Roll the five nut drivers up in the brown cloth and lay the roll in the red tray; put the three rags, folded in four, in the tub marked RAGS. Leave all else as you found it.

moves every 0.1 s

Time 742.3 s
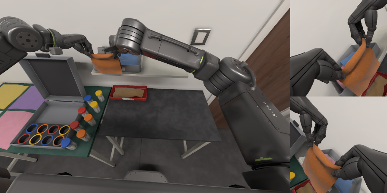C551 R469560362470591528465462586000t513531606i518544606m502544607r489539603l476540592e562551315 L444560364524593529455537419000t512467606i514454606m503455607r490462603l477460591e380549275

R502511508498499497500 L502511509498500502500
R501510510498499497500 L502511511498500502500e504499511
R502508512498499497500 L502508512498500502500
R502507514499499497500 L502506513498500501500
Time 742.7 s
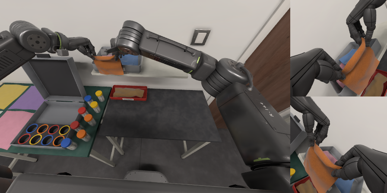C551 R470565366474593525462466586000t513531606i518544606m502544607r489539603l476540592e561552314 L444565368522594526454534418000t512467606i514454606m503455607r490462603l477460591e382550278

R502506515499500497500 L502505515498500501500
R502505517499501498500 L502505517498500501500
R502505518499501498500 L502505518498500502500
R503505519498501498500 L502505518498500502500
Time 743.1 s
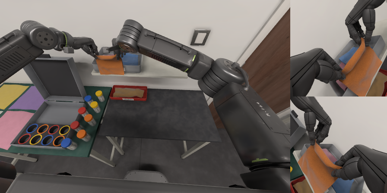C551 R470567372477594524462469587000t513531606i518544606m502544607r489539603l476540592e558552315 L444568375521595523454531417000t512467606i514454606m503455607r490462603l477460591e385551284

R503505518498500498500 L503505518
R503505517499500498500 L502505517499500501500
R503505517499500499500 L502505517499500501500
R503505517 L502505517499499501500
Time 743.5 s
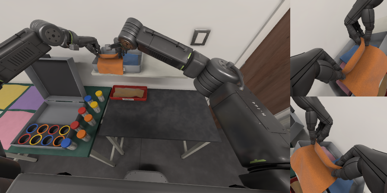C551 R470570379479595521461472588000t513531606i518544606m502544607r489539603l476540592e554552315 L445570381520596521453528417000t513467606i514454606m503456607r490462603l477460591e389551289

R503506517499500499500 L502506517499499501500
R503507517499500499500e488494500 L502506516499499501500
R502507516e489490500 L502507516499500501500
R503506515499501500500 L502507515499500501500
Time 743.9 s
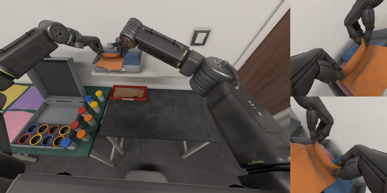C551 R470572386480596520461474588000t513531606i518544606m502544607r489539603l476540592e551550314 L445573388519596519453526416000t513467606i514454606m503456607r490462603l477460591e393552294

R503507514e487490499 L502508514e510501509
R503508514e487490499 L502509514500500501500e513503513
R503508515500500500500e484491499 L501509514
R503508514 L502510514499500501500
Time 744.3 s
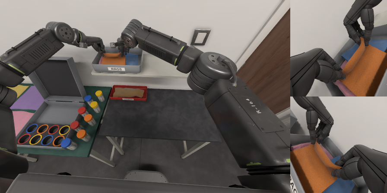C551 R471576391480596518461475589000t513531606i518544606m502544607r489539603l476540592e547547314 L445576393519597518453525416000t513467606i514454606m503456607r490462603l477460591e397553298

R503509513500500499500 L502511513
R503509513 L502511513
R503509512 L502511512
R502509512500500500500 L501511512
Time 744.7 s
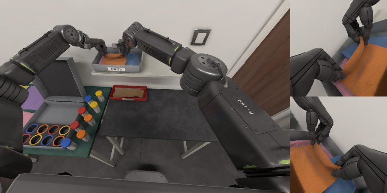C551 R471579397481596518460476589000t513531606i518544606m502544607r489539603l476540592e541548313 L446581399518597517453524415000t513467606i514454606m503456607r490462603l477460591e401555302

R502509512 L502511512
R503510511 L502510511
R503507506 L502507507
hold
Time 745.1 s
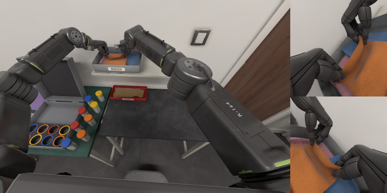C551 R471583401481597517460476589000t513531606i518544606m502544607r489539603l476540592e532549311 L446584403518597517453524415000t513467606i514454606m503456607r490462603l477460591e405556305

L501500499
hold
hold
hold
hold
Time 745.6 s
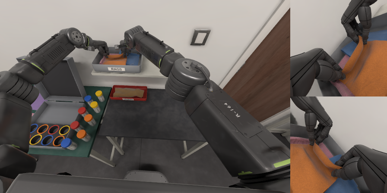C551 R471583402481596518461476589000t513531606i518544606m502544607r489539603l476540592e531549310 L446585403518597518453524415000t513467606i514454606m503456607r490462603l477460591e406557305

Rt502526489i498485493m502492495 L501499499t502474489i503515494m501508496r500499500l500499501
R502498497t501518493i499491496m501495496r500502500l500502500 L501498499t501483494i503511496m501505497r500497500l500498501
Rt500503498i499502499m501504498r500506499l500509500 Lt499499498i502497500m500497499r500490500l500492500
R502497497t500502499i500500499m500500498r500507500l501504499 L502497499t497498499i498502499m500500499r500494500l500496500
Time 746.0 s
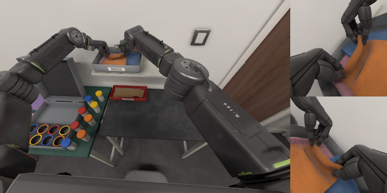C551 R471583402481596518461476589002t513532605i518546606m503547606r489542602l476545592e530549310 L446584404518597518453524415001t514467606i518453607m503454606r490457602l477456592e406556305

Rt500496499i499505499m500505499r500509500l500511500 Lt497504498i499496499m500494499r500494499l500493500
R502497497t500498499i499502499m500502499r500505500l500504500 L502496499t498501498i499501498m500499499r500498500l500497500
R502496497t500493499i499508499m500508500r500508500l500509500 L501496499t498506498i499495498m500493499r500493500l500495500
R502495496t500497500i500503500m500502500r500503500l500502500 L501495499t499503499i500498499m500498500r500497500
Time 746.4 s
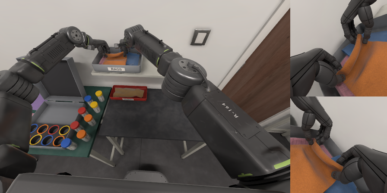C551 R471582402481596518460476589008t513529604i517550605m503550605r489549602l476551592e528548309 L446584404518597518453524415005t512470604i517452605m503451605r490452602l477451592e406556306

R503492496t500493500i500507500m500507500r500508500l500507500 L501491498t500507500i500493500m500494500r500492500l500492500
R503488496t500497500i501503500m500503500r500504500l500504500 L501486498t501504501i500496501r500495500
R503485496t500492500i500508500m500508500r500509500l500509500 L502482498t501509501i500491501m500491500r500490500l500490500
R502482495t500497500i500502500m500502500r500503500l500503500 L501480498t500503500i500497500m500497500r500497500l500496500
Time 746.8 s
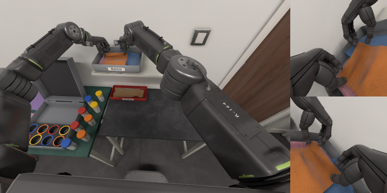C551 R471578402481597518461476589021t513523604i518556605m503556605r489556602l476558592e527546309 L446580404518597518453524415019t513477604i517445605m503445605r490444602l477443592e406554306

R502478494t500493500i500507500m500507500r500507500l500507500 L501477497t500507500i500493500m500493500r500493500l500493500
R502475492t500498500i500502500m500502500r500502500l500502500 L501473495t500502500i500498500m500499500r500499500l500499500
R503472492t500495500i500505500m500505500r500505500l501505500 L502470494t500506500i500494500m500495500r500494500l500495500e501485502
R503473492 L502471494e503484502
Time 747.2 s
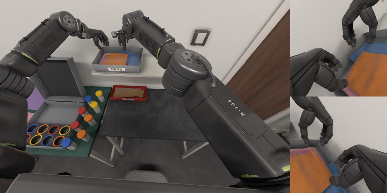C551 R471570402481597518461476589031t512518604i518561605m503561605r489562602l477564592e528542309 L446571403518597518453524415029t512482604i517439605m503440605r489439602l477438592e406551306

R503481493 L502479496t500503500
R502491494 L500489497r500499500
L500496498
hold
